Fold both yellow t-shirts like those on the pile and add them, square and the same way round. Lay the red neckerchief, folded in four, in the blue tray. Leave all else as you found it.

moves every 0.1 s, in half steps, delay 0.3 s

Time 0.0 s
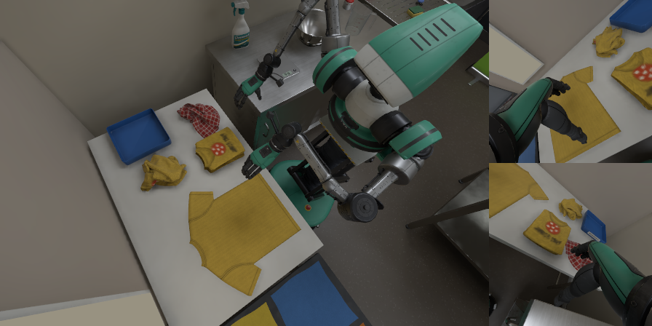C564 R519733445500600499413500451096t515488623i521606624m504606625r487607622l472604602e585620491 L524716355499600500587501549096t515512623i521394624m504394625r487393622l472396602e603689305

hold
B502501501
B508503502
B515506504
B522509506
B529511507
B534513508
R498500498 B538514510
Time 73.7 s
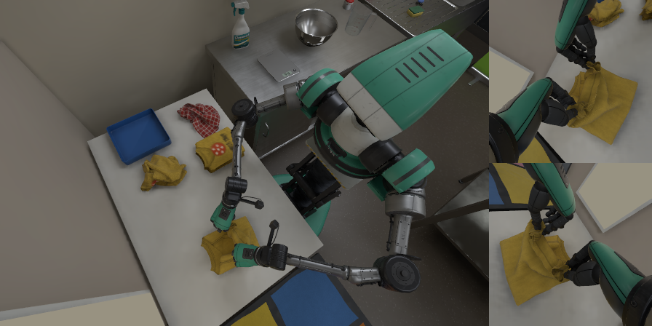C564 R495748298502600501456502410000t514540625i522553626m504551625r487547622l472549610e513704404 L510747274500600500599500486000t515462624i521447626m504448625r487453622l472451609e615686258

R463550479 L465542481500498502500
R467550481 L469544483
R471548485 L474542487
R476544489 L478538489
R484534493 L484532493e479512519
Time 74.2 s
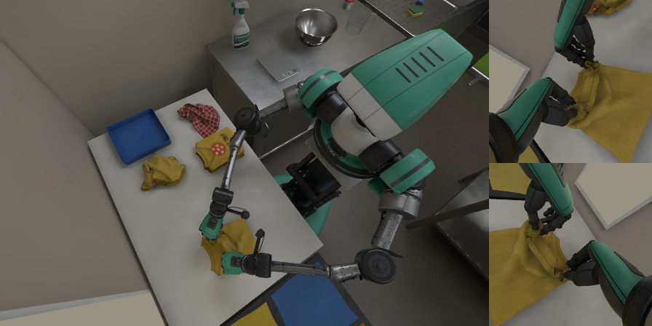C564 R485760292502600501456502410000t514540625i522553626m504551625r487547622l472549610e517707395 L500759269501600501599499487000t515462624i521447626m504448625r487453622l472451609e605694264

R490524494 L490524494
R496512498
L500504500
hold
R500500500
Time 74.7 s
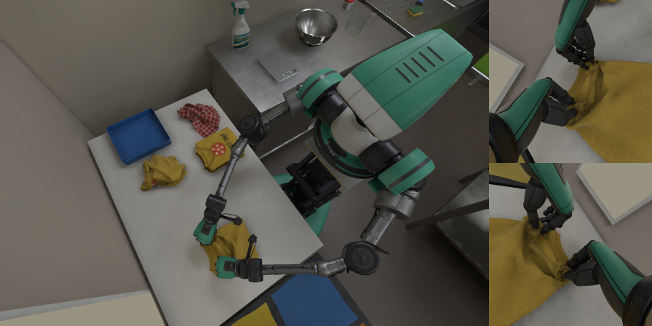C564 R480769290502600501456502410000t514540625i522553626m504551625r487547622l472549610e520709390 L495767267500600500599500487000t515462624i521447626m504448625r487453622l472451609e600697268

hold
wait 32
R504488502 L504486502
R508472504 L510472504
R516456507 L518456507
R524448509e481484529 L524446511
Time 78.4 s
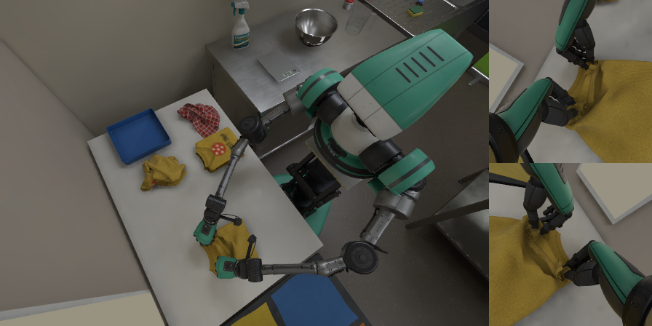C564 R480770290502600501456501410000t514540625i522553626m504551625r487547622l472549610e520709390 L495767267500600500599500488000t515462624i521447626m504448625r487453622l472451609e600697268

R528444513500498500500e481482533 L528444513
R533446517e483486533 L533450517500500500500
R537448519e487488532 L535452519
R541452521e487490532 L539456521
R543456521e489490530 L541460521
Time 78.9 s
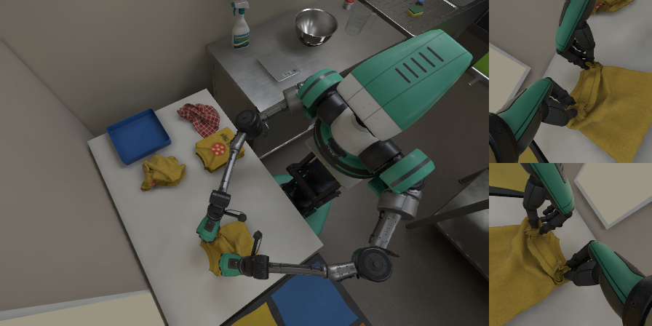C564 R484759292501600500456501410000t514540625i522553626m504551625r487547622l472549610e516706396 L500757269500600500599500488000t515462624i521447626m504448625r487453622l472451609e607691262

R547464524 L545466523
R549466524 L547468524
R551470526 L549474526e538480487
R555474528 L549476526
R555476528 L551478526
